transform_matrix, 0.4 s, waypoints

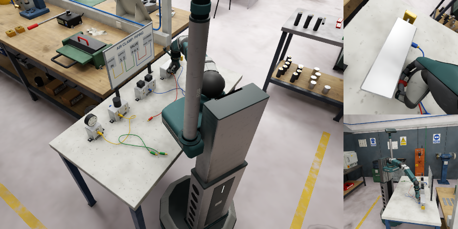R 710 -173 37, 2 57 -82, 14 -81 -56, 1, tips 13 35 106, 19 56 108, 6 45 62. Base. Camera -534 521 1105, 60 -34 -72, -50 -87 0
matrix: 0.990 0.143 0.018 0.710 0.107 -0.813 0.573 -0.173 0.097 -0.565 -0.819 0.037; gripper: 0.001; thumb: 0.013 0.035 0.106; index: 0.019 0.056 0.108; middle: 0.006 0.045 0.062
base: 0.000 0.000 0.000

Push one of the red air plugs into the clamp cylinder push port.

matrix: 0.992 0.124 0.015 0.717 0.092 -0.811 0.578 -0.170 0.084 -0.572 -0.816 0.037; gripper: 0.000; thumb: 0.020 0.054 0.094; index: 0.023 0.037 0.094
